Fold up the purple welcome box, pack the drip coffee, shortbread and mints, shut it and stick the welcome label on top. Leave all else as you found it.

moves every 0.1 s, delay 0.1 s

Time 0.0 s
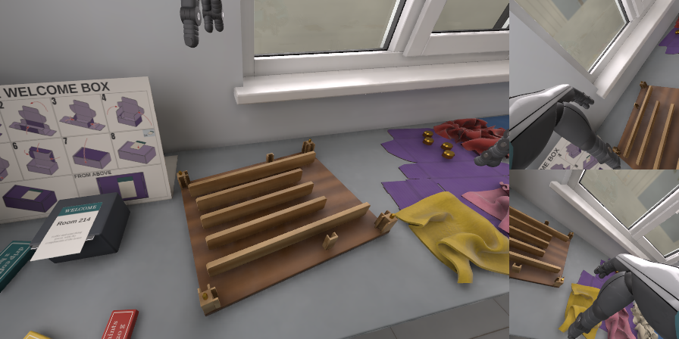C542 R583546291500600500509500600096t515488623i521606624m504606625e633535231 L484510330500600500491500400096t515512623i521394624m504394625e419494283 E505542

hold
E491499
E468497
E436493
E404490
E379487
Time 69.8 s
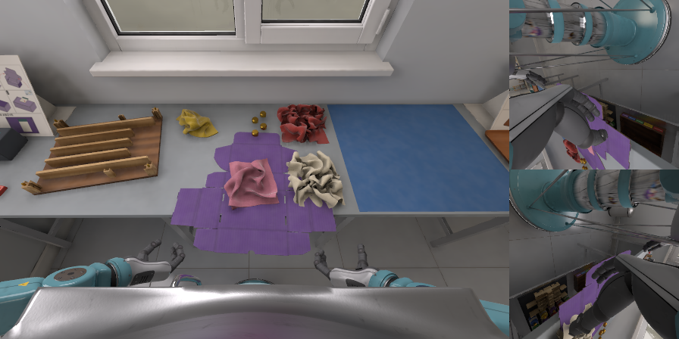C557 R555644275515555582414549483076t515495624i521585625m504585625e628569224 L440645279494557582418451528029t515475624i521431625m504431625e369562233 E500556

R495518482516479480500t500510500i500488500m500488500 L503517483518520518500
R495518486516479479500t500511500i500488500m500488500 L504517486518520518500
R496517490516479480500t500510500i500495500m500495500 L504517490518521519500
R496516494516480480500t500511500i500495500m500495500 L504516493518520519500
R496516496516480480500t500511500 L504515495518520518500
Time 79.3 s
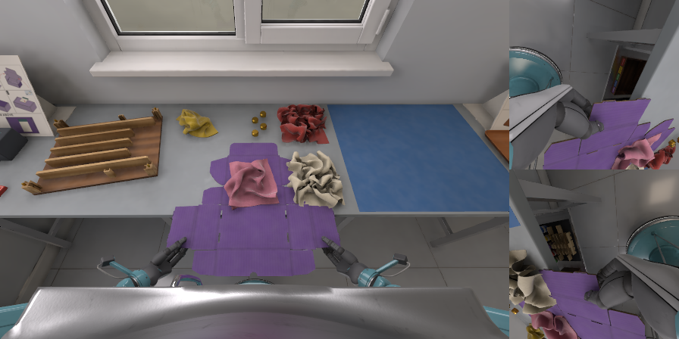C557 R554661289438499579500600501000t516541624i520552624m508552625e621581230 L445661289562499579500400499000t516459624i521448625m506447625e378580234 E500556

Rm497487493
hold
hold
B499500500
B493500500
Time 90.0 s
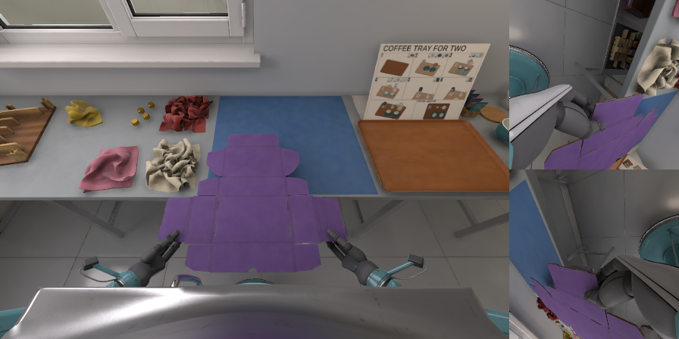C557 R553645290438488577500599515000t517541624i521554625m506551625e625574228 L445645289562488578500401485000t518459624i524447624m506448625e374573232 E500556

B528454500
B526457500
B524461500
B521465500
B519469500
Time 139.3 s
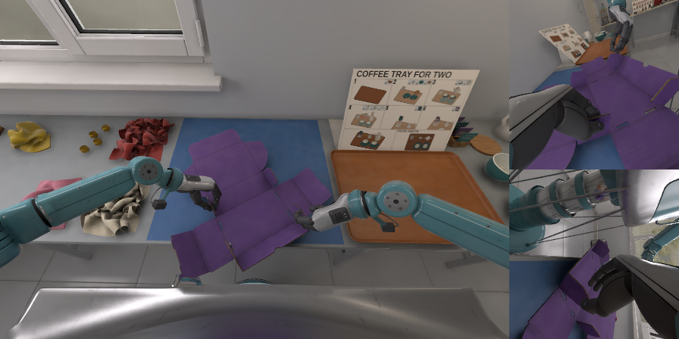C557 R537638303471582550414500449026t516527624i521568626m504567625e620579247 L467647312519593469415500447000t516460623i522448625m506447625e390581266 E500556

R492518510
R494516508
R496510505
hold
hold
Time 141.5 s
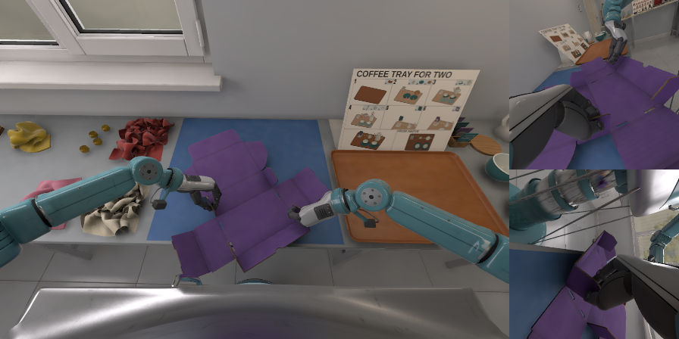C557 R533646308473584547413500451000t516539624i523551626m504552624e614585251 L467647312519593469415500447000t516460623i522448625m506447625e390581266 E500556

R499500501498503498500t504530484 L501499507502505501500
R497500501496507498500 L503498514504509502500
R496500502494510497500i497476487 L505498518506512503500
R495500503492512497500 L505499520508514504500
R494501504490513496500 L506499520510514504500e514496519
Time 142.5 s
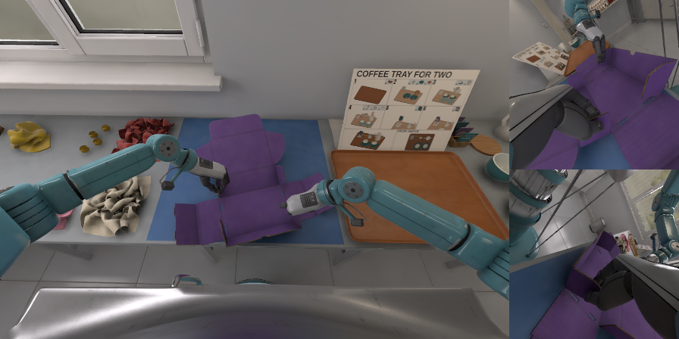C557 R529648311495596527402500481000t514539623i521550625m503552624e607590257 L470646328502600491402500481000t517460623i522448625m506448624e401580278 E500556

R496505508486510498500 L505502510516509502500
R496505508486509499500 L503503507516509502500
R497505507487507499500 L502504505514507501500
R498505506489505499500 L502505504511506500500
R499504504494503500500 L501505502507503500500
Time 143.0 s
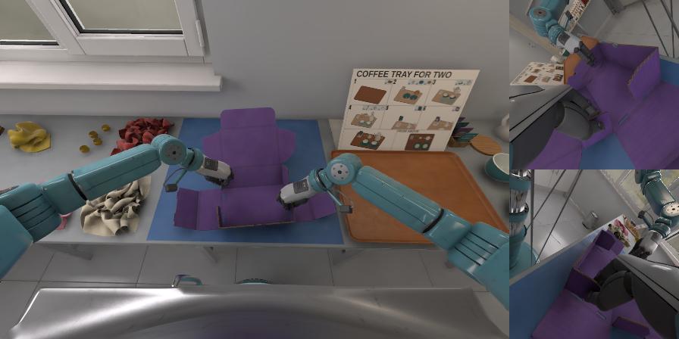C557 R528650314500600502400500498000t514539623i521550625m503552624e599591265 L473647334499598518400500497000t517460623i522448625m506448624e401581278 E500556

hold
R500501500t506532484i498478488m502492496
hold
L497504500501500501500
R500502501498497500500 L497505497506498501500t503472485m499511494
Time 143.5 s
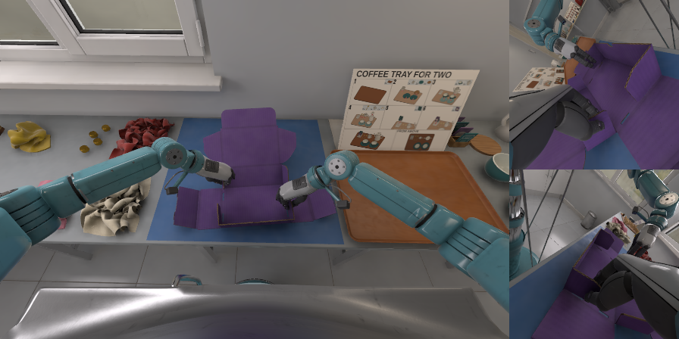C557 R527651315500600496400500500000t514539623i521550625m504552624e597592267 L474647335500597524400500500000t518459623i522447625m506448624e401581278 E500556

R501503503496494499500 L497506494511495501500
R501504504496494499500 L496507492514494501500
R500504503496496500500 L497507492515495501500m502509495
R500503503495497500500 L497507491516496501500
R501503503495499499500 L497508491516498501500
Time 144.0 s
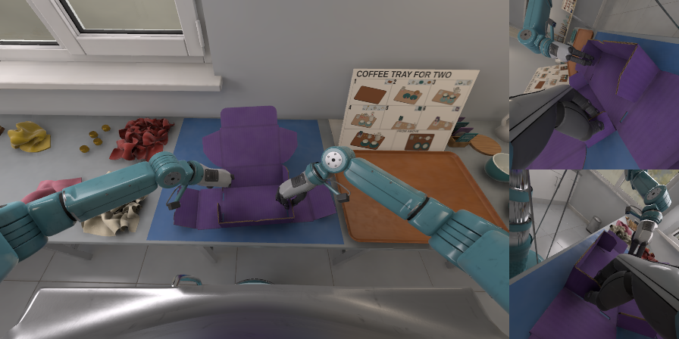C557 R527652316500599489400500493000t515539623i521551625m504552624e593591271 L473647332497589545400500493000t517459623i522447625m504448625e396586268 E500556

R500504503496500499500 L497508491516499501500t503472486m500512493
R500504502496500499500 L498508492514500502500
L498507495509500502500
R501502501499499500500 Lm503510495
hold
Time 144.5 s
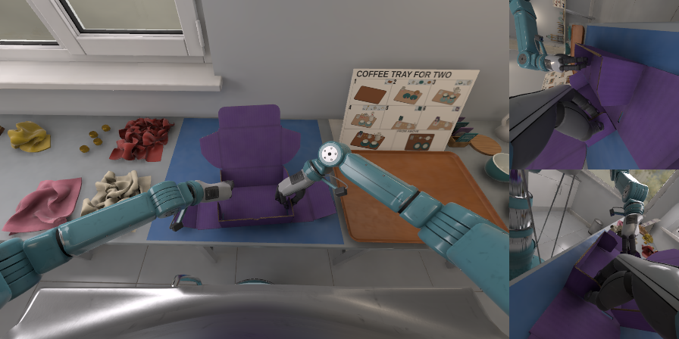C557 R527652316501598483400500493000t515539623i521551625m504552624e591591273 L473648329496577564400500493000t516459623i521448625m501448625e395591258 E500556

hold
R501502501 L498507497507499501500
R501503502499500500500i498476488m501493497 L498510493514499501500t503471486m503511494
R501503502498500499500 L498513489514499501500
R501503502498499499500 L497515489511499501500
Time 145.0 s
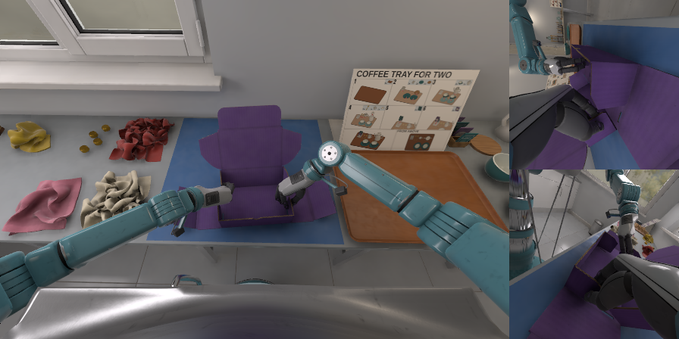C557 R527653316501598481400500492000t515540623i521551626m504552624e590591274 L473649328495570572400500493000t516459623i521448625m503448625e396595251 E500556

L497516490504499501500m501512493
R500503501499500500500i498475487 L497517491498499501500
R499502501 L498517495498499501500
R497502500 L498517497500499501500
R495502500 Lt503471485m497512493
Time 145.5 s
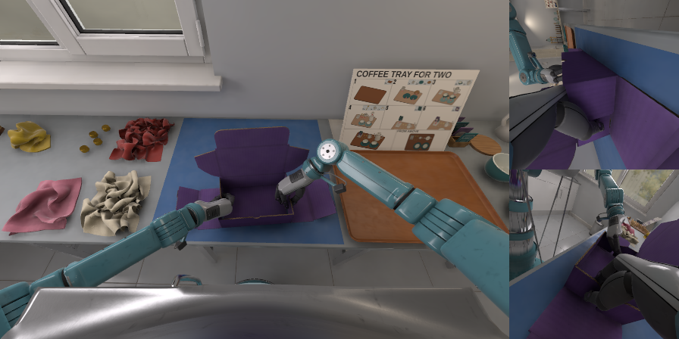C557 R527653317501598479400500492000t515540623i521551626m505552625e588591275 L473654323494562578400500493000t516460624i521448625m508449624e401600241 E500556

R493502500 L497511499t504469484m496509496
R495502500
hold
R499502501t506531484m500490495
hold
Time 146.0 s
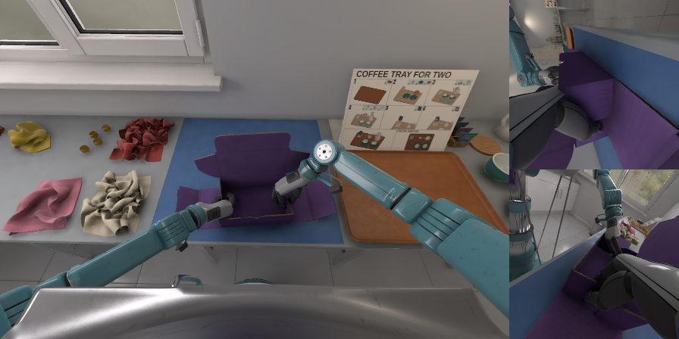C557 R525653317502598479400500492000t514540623i521550625m505553625e587591276 L473655323494562578400500492000t514460623i521448625m503448624e400600241 E500556

Rt505524489i498482491m500493496
Rt502509497i499494498m500497499
Rt500499500i500501500m500501500
Rt500499500i500501500m500501500
Rt500499500i500505501m500502500
Rt500499499i500504500m500503500
Rt500496499i500509500m500506500
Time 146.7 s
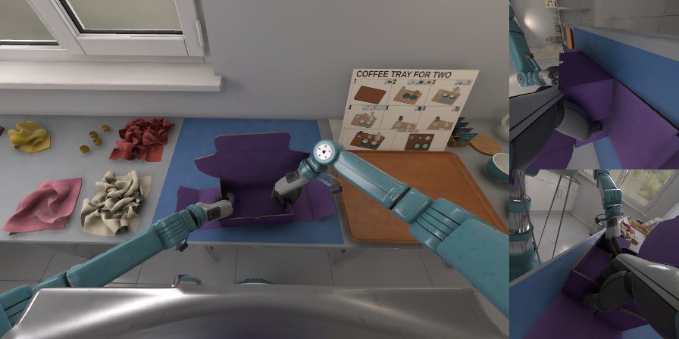C557 R525653317502598479400500492002t514536624i521550626m505555625e587591276 L473655323494563578400500492000t514460623i521448625m503448624e400600241 E500556

Rt501489500i500519499m500511500
Rt501483500i500523498m500515500
Rt501482501i500521499m499518500
Rt500484500i500516500m499517500
Rt500491501
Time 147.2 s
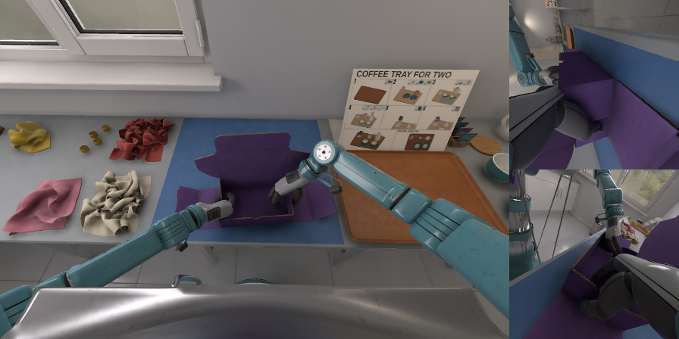C557 R525653317502598479400500492036t515520624i521573625m505571625e587591276 L473655323494563578400500492000t514460623i521448625m503448624e400600241 E500556

Rt500496500m500505500
R500500501
hold
hold
R501498502
R505486504501500500500
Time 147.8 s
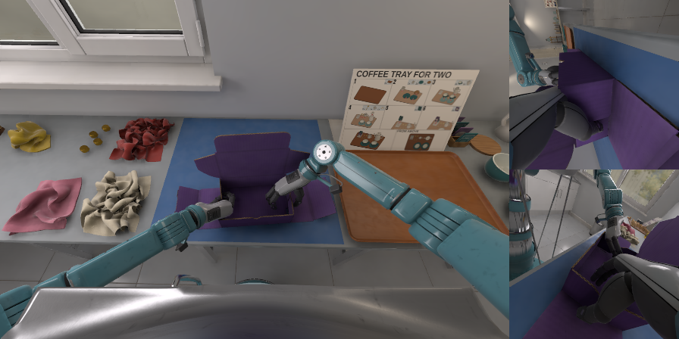C557 R525653317502598479400500492055t515512624i521582625m504582625e587591276 L473655323494563578400500492000t514460623i521448625m503448624e400600241 E500556

R509472506503500500500
R511465506508500499500
R511466505514500500500
R514475506516500505500
R517485509514500510500
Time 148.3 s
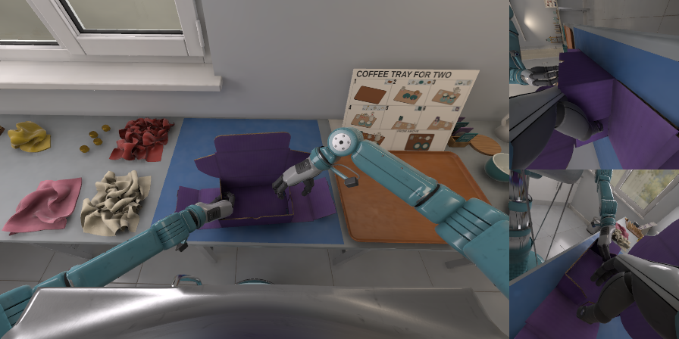C557 R531637320500600498400499492055t515512624i521582625m504582625e599587272 L473655323494563578400500492000t514460623i521448625m503448624e401600241 E500556

R520493512512500513500
R523497513510499515500
R531500511509498516500
R540503508509498515500
R548507505508498513500
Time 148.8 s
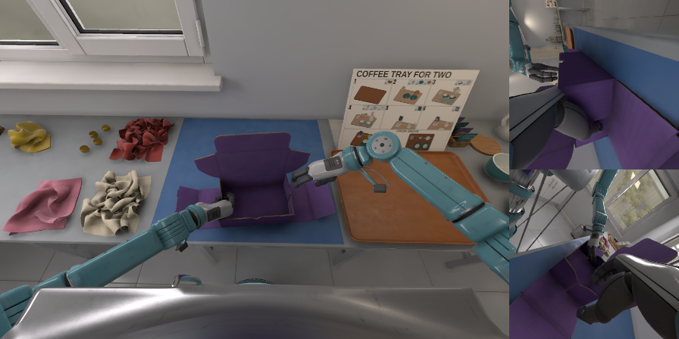C557 R545635326473595516404475488055t515512624i521582625m504582625e609586261 L473655323494563578400500492000t514460623i521448625m503448624e400600241 E500556

R551512504506497512500
R540523504503496513500
R526534503500496514500
R510534502499496515500
R497528500499496515500
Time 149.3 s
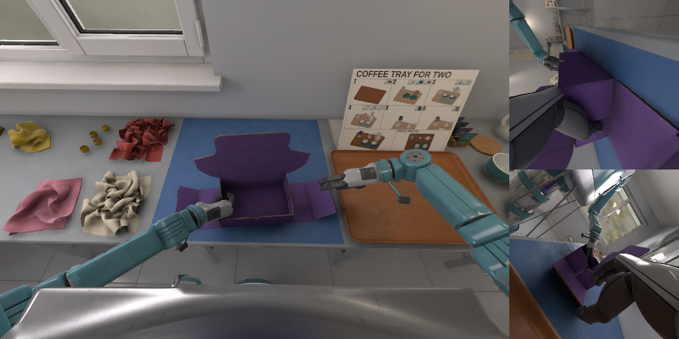C557 R562647327448583519415451481055t515512624i521582625m504582625e603590263 L473655323494563578400500492000t514460623i521448625m503448624e400600241 E500556

R486520499499496512500
R477510498
R471504499
R470502498
R471497499e501506489
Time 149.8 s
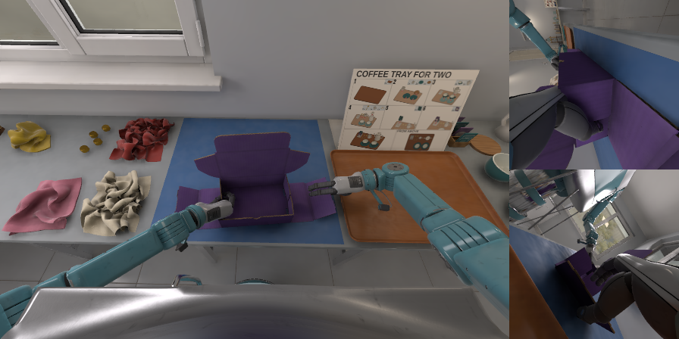C557 R552652326439577516421442478055t515512624i521582625m504582625e594593268 L473655323494563578400500492000t514460623i521448625m503448624e400600241 E500556

R475488499500501497500e509503486
R480481499500501495500e515500484
R482477499501502493500
R480477500501502491500t501504500
R476478500501503489500t501506500
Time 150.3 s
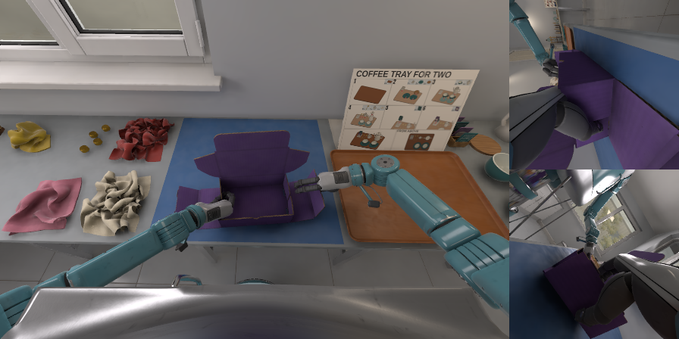C557 R541644325447583518415450480059t515508624i521582625m504582625e599594261 L473654323494562578400500492000t513460623i521448625m503448624e400600241 E500556

R472481499501504488500 L496511500
R470485498501504488500t500507500
R470489499501503488500t501507501
R470492499500502489500t501507501
R480490501500502493500
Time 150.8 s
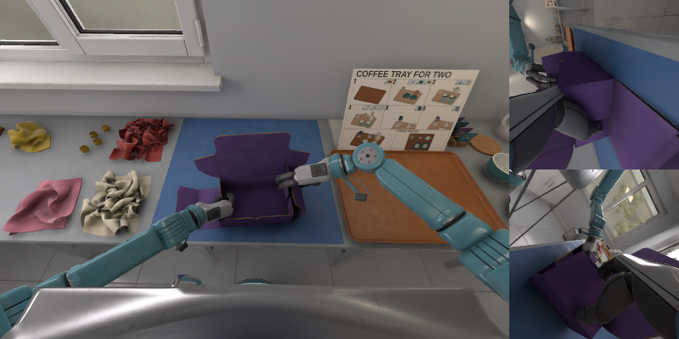C557 R526635325471593523405474485055t514512625i521582625m504582625e602590263 L473655323494563578400500492000t514460623i521448625m503448624e400600241 E500556

R507482505
R532476507500500501500t501503500
R544476507500499503500
R547483506499499504500t501500499
R548491506499499503500t500497499
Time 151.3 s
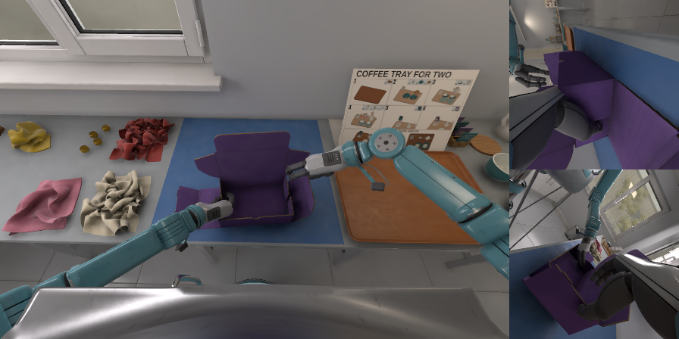C557 R538625327471593523405474486051t515516625i521582625m504582625e608585262 L473655323494563578400500492000t513460623i521448625m503448624e400600241 E500556

R549498506499499502500e516486491
R550504505500499502500t499496500
R548511505500500502500
R542523505
R531530504499500501500
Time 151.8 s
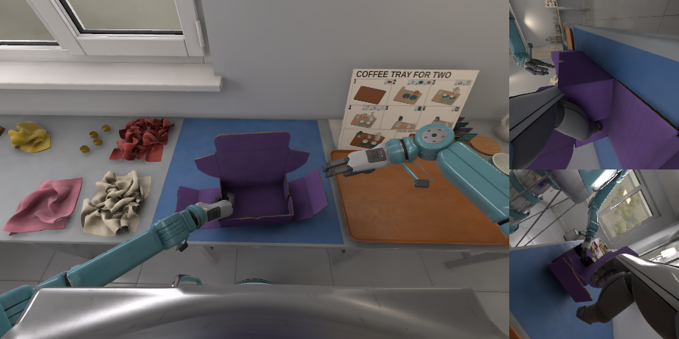C557 R563627329466591523406469485055t515512624i521582625m504582625e616580258 L473655323494563578400500492000t513460623i521448625m503448624e401600241 E500556

R515531502499499502500
R503529501500499502500
R496526501
R495520501500500501500
R497511501
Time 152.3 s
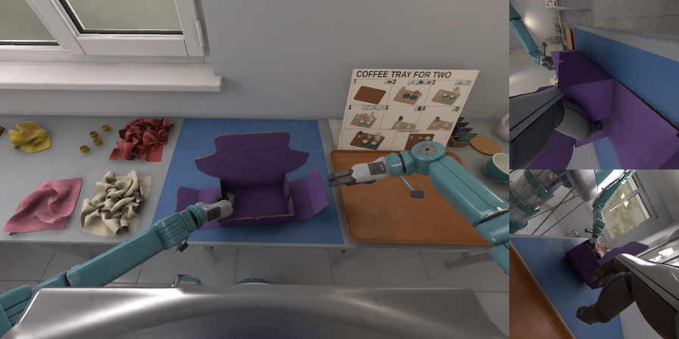C557 R568642329462590522408465484055t515512624i521582625m504582625e609586260 L473655323494563578400500492000t513460623i521448625m503448624e401600241 E500556

hold
hold
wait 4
R500501502
hold
hold
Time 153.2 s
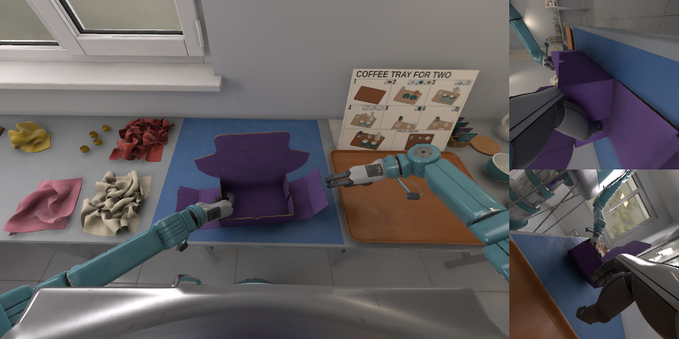C557 R568643330462590522408465484055t515512624i521582625m504582625e609586261 L473655323494563578400500492000t513460623i521448625m503448624e401600241 E500556

hold
R488501502500499500500
R475501502499498501500
R466498501499498504500
R462494500500499506500e493506502
R460492501499498507500
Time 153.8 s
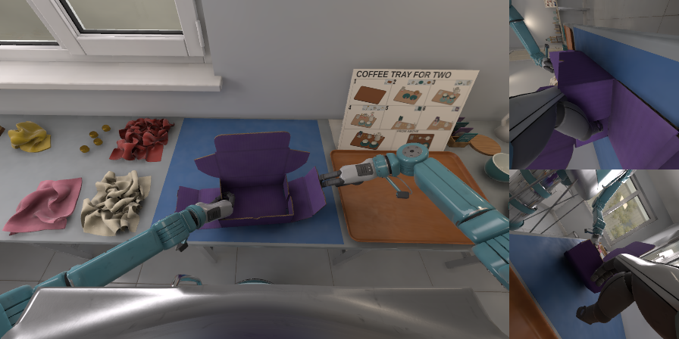C557 R557643330459589520409462482055t515512624i521582625m504582625e605588262 L473655323494563578400500492000t513460623i521448625m503448624e401600241 E500556

R460490504499498508500
R459493505499498508500
R460496504500498508500
R467503498499497511500
R474509492499497513500i500502501
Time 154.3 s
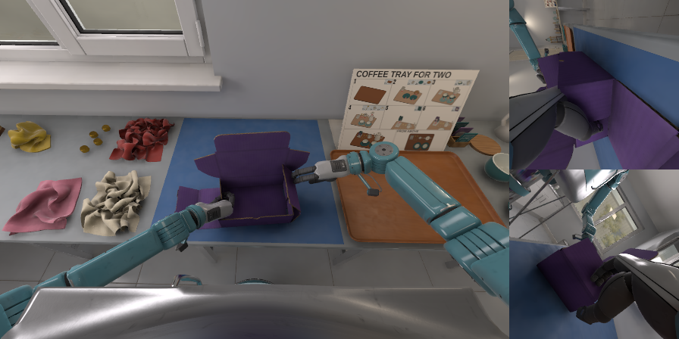C557 R535639331445582517417449479054t515512624i521580625m504582625e596593266 L473655323494563578400500492000t513460623i521448625m503448624e400600241 E500556

R476513492499498508500
R475513496500500500500i501502501
R480511499502502491500
R487509500505504485500
R493507500507505483500e516496492
